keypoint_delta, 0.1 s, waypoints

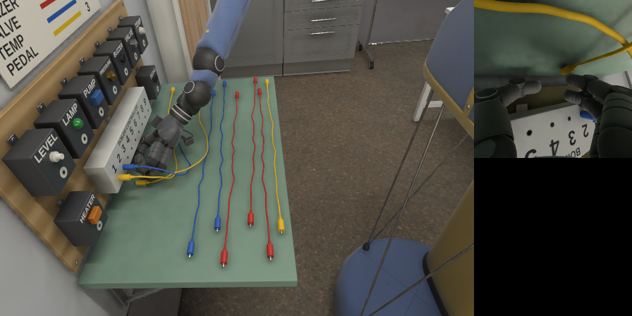R -330 576 614, -69 56 -46, 44 -18 -88, 40, tips 0 -32 159, 15 30 160, -15 30 160. Base. Camera 1410, -6 67 74, 100 9 0

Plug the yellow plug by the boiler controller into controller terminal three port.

R490508472503503503497505509t500500500i500500500m500500500 B500500500
